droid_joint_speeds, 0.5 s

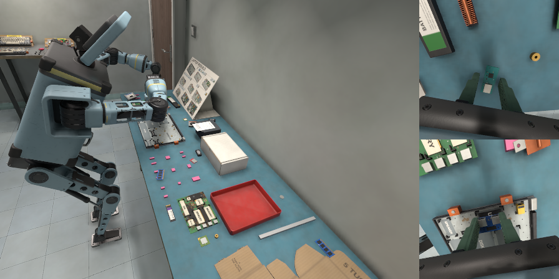R joints 110 -6 -82 81 78 -97 -5, 447 114 47, 0 0 -100, 100 1 0, 38. L joints 126 63 -108 84 94 -77 -88, 542 458 12, 0 0 -100, -95 32 0, 37. Torso joints 351. Base. Camera 206 -1100 713, 39 72 -58, 90 -42 9

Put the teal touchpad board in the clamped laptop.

[0.00, 0.00, 0.00, 0.00, 0.00, 0.00, 0.00, 0.75, 0.00, 0.00, 0.00, -0.01, 0.01, -0.01, 0.00, 1.00, 0.000, 0.000, 0.000, 0.000]
